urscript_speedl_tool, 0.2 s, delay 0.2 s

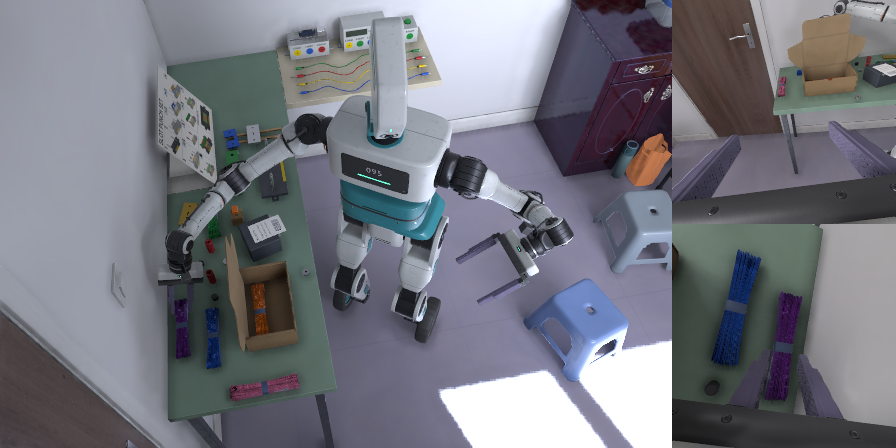R -554 1583 817, -18 92 -34, -95 -26 -20, 40. L 309 1381 780, -84 47 -27, -29 3 96, 128. Base. Camera 1673, -4 81 58, 100 5 0

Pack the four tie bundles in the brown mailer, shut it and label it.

speedl(in_tool([-0.007, -0.009, 0.055, 0.00, 0.00, 0.00]), a=5) # right
rq_move(164) # right
speedl(in_tool([0.000, 0.000, 0.000, 0.00, 0.00, 0.00]), a=5) # left
rq_move(0) # left
set_base([0.000, 0.000, 0.00])
